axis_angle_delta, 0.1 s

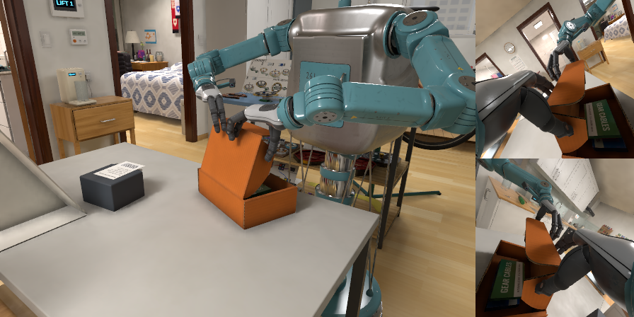R 505 -7 190, 3 43 -90, 48 78 39, 81, tips 16 -3 124, 21 94 126, 4 94 125. L 516 138 187, -3 -46 -89, -39 82 -42, 81, tips 14 3 124, 21 -94 125, 4 -94 125. Base. Camera 968 713 415, -55 -76 -34, -81 58 1

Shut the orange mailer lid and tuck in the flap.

right position: 0.1 0.3 0.0; rotation: -0.19 0.20 0.96 0.3; gripper: 7.8; thumb: 0.1 0.3 0.1; index: 0.0 0.0 0.0; middle: 0.0 0.0 0.1
left position: 0.0 -0.3 0.0; rotation: 0.20 0.06 -0.98 0.2; gripper: 7.9; thumb: 0.3 -0.3 0.1; index: 0.0 0.0 0.0; middle: 0.0 0.0 0.0
base: 0.0 0.0 0.0
